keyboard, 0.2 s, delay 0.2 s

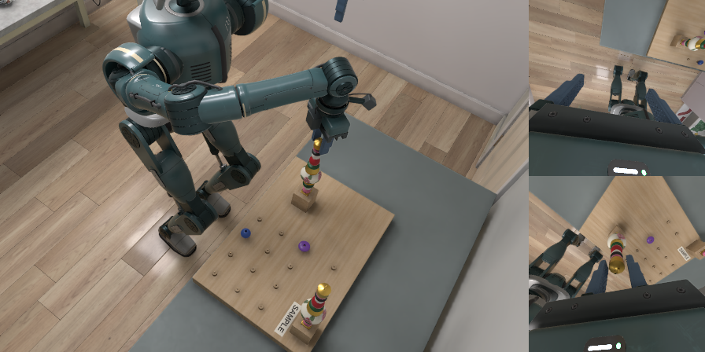R 191 815 664, 0 100 0, 35 0 -94, 33. L 265 662 985, 0 100 0, -57 0 -82, 110. Base. Camera 1118, 6 82 57, 100 -7 0

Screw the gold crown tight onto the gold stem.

R> q23
